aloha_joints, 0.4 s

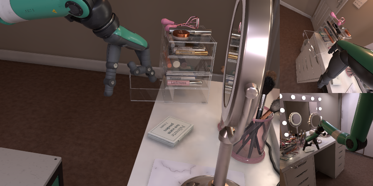R joints 21 6 98 33 -82 -70, 597 -70 90, 13 -8 -99, 67 74 3, 85, tips 21 -14 152, 22 129 153, 8 54 93. Camera 757 -874 469, -15 88 -45, 98 19 5
[0.361, 0.099, 1.717, 0.575, -1.428, -1.217, 0.71, 0.021, -0.014, 0.152, 0.022, 0.129, 0.153, 0.008, 0.054, 0.093]

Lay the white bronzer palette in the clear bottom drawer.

[0.399, 0.327, 1.404, 0.630, -1.443, -1.500, 0.71, 0.021, -0.014, 0.152, 0.021, 0.129, 0.153, 0.008, 0.054, 0.093]
